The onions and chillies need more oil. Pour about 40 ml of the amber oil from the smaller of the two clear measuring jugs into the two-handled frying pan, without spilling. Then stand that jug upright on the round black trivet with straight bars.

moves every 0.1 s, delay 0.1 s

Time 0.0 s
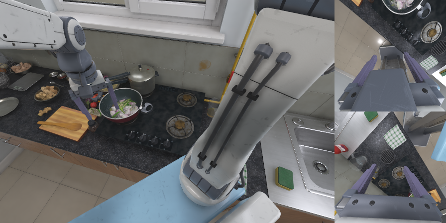C551 R578587335500600500412500452080e530503284 L447598330500600500588500548080e445507262

hold
R500502501500501500500
R501505503500503500497
R503511508499507499500
R505518513498511499496
R507525518497516498500
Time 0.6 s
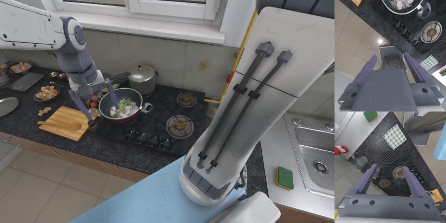C551 R579590337500600499410500456073e532503287 L447598330500600500587500548080e445507262

R509532521496519498497
R509535523496522498500
R509537524496523499496
R509537524496523499500
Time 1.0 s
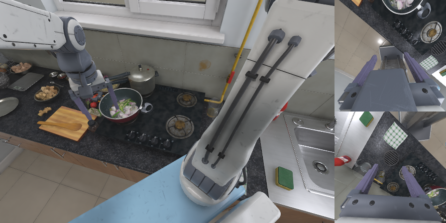C551 R582601344502600494402500478066e540506298 L447598330500600500587500548080e445507262

R509537524496523500497
R508537524496523500500
R507536524496523500496
R506536523496523501500
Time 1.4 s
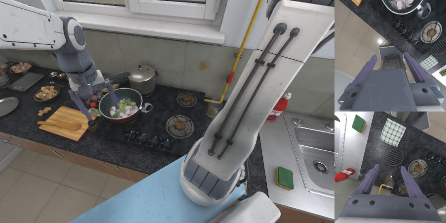C551 R585614353499599488400500506059e549513312 L447598330500600500587500548080e445507262

R506536523496523501497
R506536523496523502500
R505535523496523502497
R505535522496523502500
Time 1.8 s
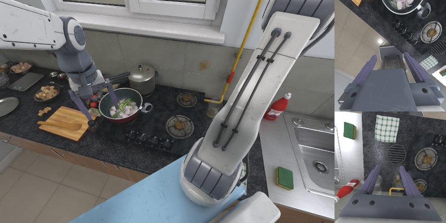C551 R587626361493598484406499534053e557523324 L447598330500600500587500548080e445507262

R504535522496523502496
R503535521497523503500
R503534521497523503497
R503534521497523504500
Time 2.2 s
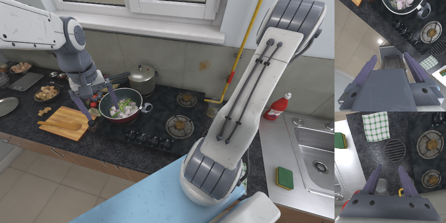C551 R589639369485597482419499559046e564535333 L447598330500600500587500548080e445507262

R502533521497523504496
R501533520498523505500
R500532519498523505497
R500532519499523505500
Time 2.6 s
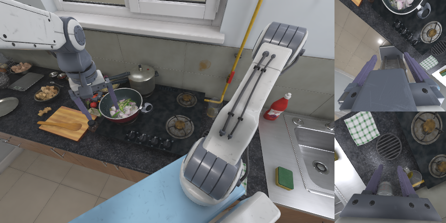C551 R589650376475596484439497579039e570549339 L447598330500600500587500548080e445507262

R499532519499523505496
R498531518499522505500
R497531517499522506497
R496530516500523506500
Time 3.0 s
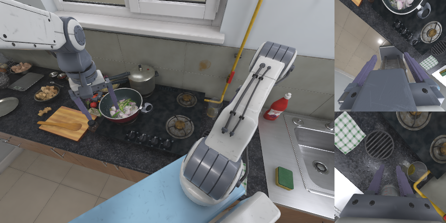C551 R589661382466593490463496593032e574562341 L447598330500600500587500548080e445507262

R496529516500523506496
R495527514500523506500
R493526513500522506500
R493524511501520506500
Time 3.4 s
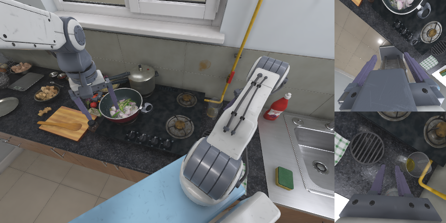C551 R588672388457590500490495599028e577572342 L447598330500600500587500548080e445507262

R493520509502517505500
R494515506501513504500
R495510503501510502497
hold
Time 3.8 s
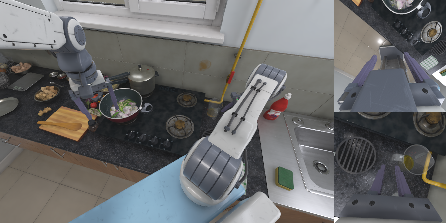C551 R585678391453588510510494599027e578576341 L447598330500600500587500548080e445507262

hold
R500500500500501500500
hold
hold
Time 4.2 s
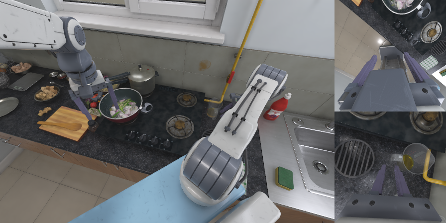C551 R585679391453587512514494599025e578575341 L447598330500600500587500548080e445507262

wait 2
R498503501
R495507502500499500500
R491515503
R488522504
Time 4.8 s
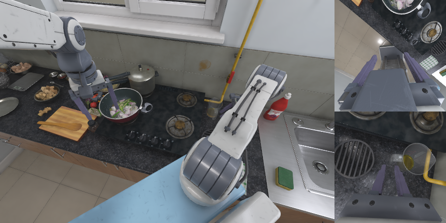C551 R584681391453587512514494599025e578577342 L447598330500600500587500548080e445507262

R485527504500499500500
R484529504
R485527503
R488522502
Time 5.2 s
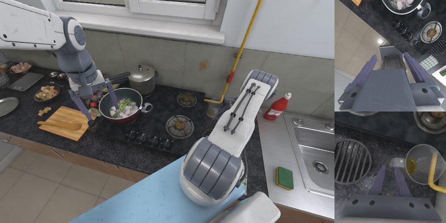C551 R579690393453587511513494599025e576584344 L447598330500600500587500548080e445507262

R491516502
R494510502
R497505501
hold
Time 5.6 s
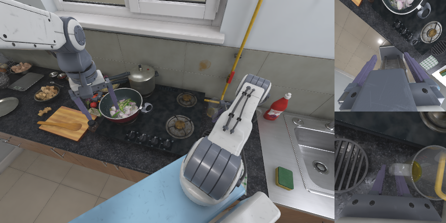C551 R576695394453587511513494599025e575588345 L447598330500600500587500548080e445507262

hold
hold
R500500500500500500475
hold
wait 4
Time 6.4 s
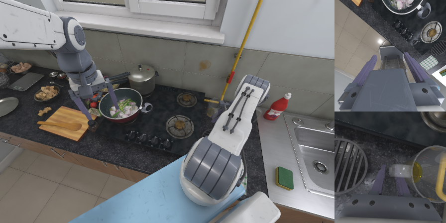C551 R576696394453587511513494599014e575588345 L447598330500600500587500548080e445507262

hold
hold
R500499500
R500496500
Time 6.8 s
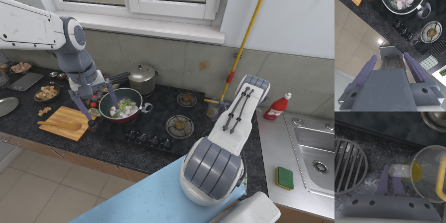C551 R576696394453587511513494599010e575588345 L447598330500600500587500548080e445507262

R500492500
R500483500
R500475500
R501471500
